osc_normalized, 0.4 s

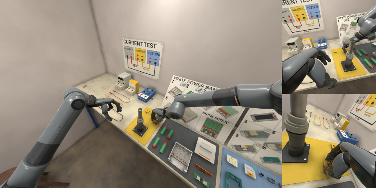R 547 -69 18, -7 16 -99, 89 45 1, 17, tips 17 26 123, 25 62 125, 6 58 124, -13 42 57. L 484 175 149, -20 -42 -89, -91 41 2, 60, tips 17 -8 124, 27 -85 125, 6 -85 125, -13 -40 66. Base. Head 3 38. Camera 136 5 573, 79 4 -61, 5 -100 0

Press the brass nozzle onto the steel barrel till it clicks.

[0.000, -0.003, 0.001, 0.000, 0.000, 0.000, 0.96, -0.004, 0.031, -0.017, 0.000, -0.013, -0.007, 0.000, -0.009, -0.008, 0.000, 0.000, 0.000, 0.000, 0.000, 0.000, 0.000, 0.000, 0.000, -0.24, 0.000, 0.000, 0.000, 0.000, 0.000, 0.000, 0.000, 0.000, 0.000, 0.000, 0.000, 0.000, 0.000, 0.000, 0.000, 0.000, 0.000]
